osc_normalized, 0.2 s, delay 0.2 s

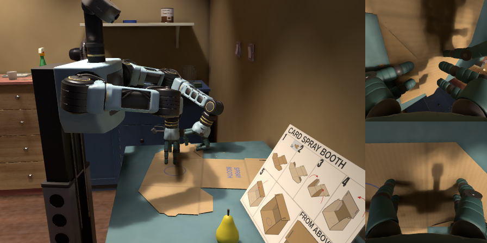R 294 179 14, 0 0 -100, 1 100 0, 112, tips 19 -67 131, 19 66 131, -19 66 131, -19 -66 131. L 372 268 19, -47 1 -88, -88 1 47, 40, tips 19 28 113, 19 -27 112, -19 -28 112, -19 28 113. Base. Camera 446 -1117 552, -8 96 -28, 100 8 -1

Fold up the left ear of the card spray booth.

[0.001, 0.002, 0.143, 0.000, 0.000, 0.000, -0.90, 0.000, 0.000, 0.000, 0.000, 0.000, 0.000, 0.000, -0.006, 0.003, 0.000, 0.000, 0.000, 0.136, 0.003, 0.181, 0.000, 0.000, 0.000, 0.28, 0.000, 0.000, 0.000, 0.000, -0.005, 0.006, 0.000, 0.000, 0.000, 0.000, 0.000, 0.000, 0.000, 0.000, 0.000]
